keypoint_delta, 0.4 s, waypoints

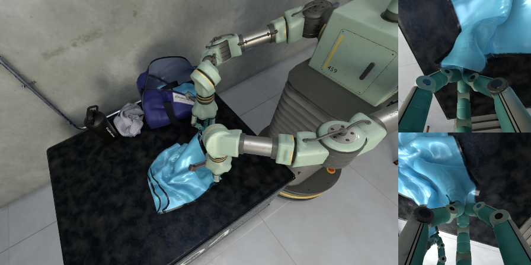R -34 633 436, -8 99 -11, 96 11 28, 0, tips 0 -9 145, 6 4 146, -8 2 148. L 12 689 266, 0 100 0, -75 0 66, 0, tips 0 5 147, 10 -7 147, -4 -4 148. Camera 834, -7 83 55, 100 9 0

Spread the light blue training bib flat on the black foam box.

R499499500461495488541504511t500527481i465479464m538480462 L500499500462501534538500467t500468474i463523464m539524459
